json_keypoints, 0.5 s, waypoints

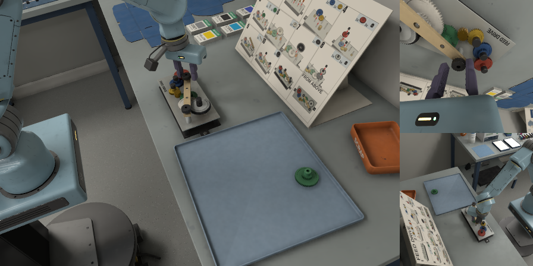R 546 19 86, 1 0 -100, -67 74 -1, 34. Base. Camera 396 -674 589, 16 67 -73, 92 -36 -12
{"arm": {"points": [544.6, 18.6, 206.3, 564.0, -1.4, 86.5, 527.8, 38.7, 86.1]}, "base": [0.0, 0.0, 0.000]}

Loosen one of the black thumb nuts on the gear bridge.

{"arm": {"points": [560.9, 21.0, 206.4, 550.8, -3.6, 86.4, 572.4, 45.5, 86.5]}, "base": [0.2, 0.0, 0.000]}
